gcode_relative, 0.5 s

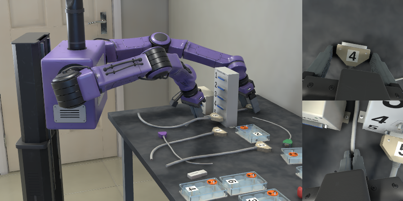R 498 234 18, 30 29 -91, 70 -72 0, 8. L 732 359 18, 37 17 -91, 41 -91 0, 84. Base. Camera 367 -1638 690, -3 95 -31, 100 3 -1

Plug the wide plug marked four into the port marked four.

T1 G91 G1 X0.0 Y0.0 Z0.0 A0.0 B0.0 C0.0 S0.0
T2 G91 G1 X-0.2 Y0.0 Z-0.3 A0.0 B0.0 C0.0 S58.8
